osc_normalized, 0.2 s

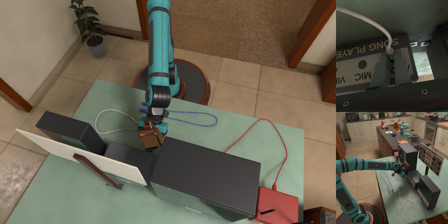R 635 135 62, 64 -1 -77, 1 100 0, 10. Camera 903 339 881, -47 -20 -86, -31 95 -4

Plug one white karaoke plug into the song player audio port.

[0.041, -0.004, 0.003, 0.000, 0.000, 0.000, 1.00]
